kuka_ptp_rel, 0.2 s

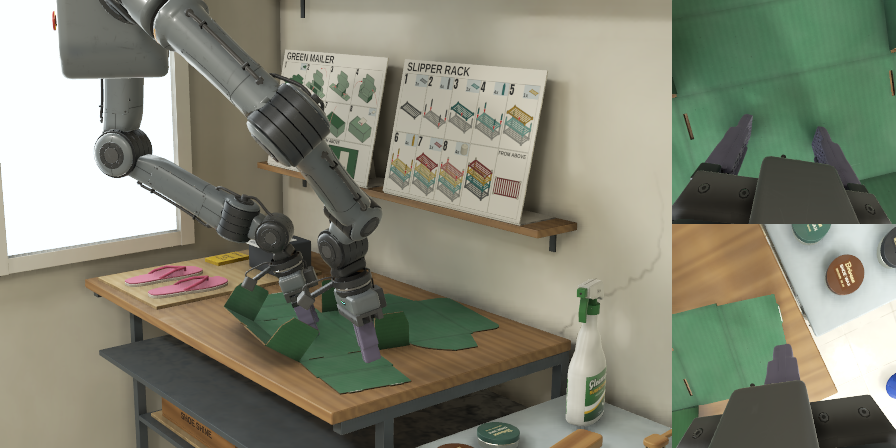R joints 45 40 -95 86 -37 -39 110, 415 -221 65, 24 -1 -97, 14 -99 5, 0. L joints -10 6 -31 82 11 -51 11, 369 96 19, 34 -7 -94, -19 -98 0, 74. Torso joints 681. Base. Camera -11 -1869 695, 21 95 -23, 98 -22 0

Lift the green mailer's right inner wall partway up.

R: PTP_REL {A1 -1.33, A2 2.08, A3 -1.74, A4 -1.78, A5 9.31, A6 3.76, A7 -5.84}
L: GRIP(74.6)
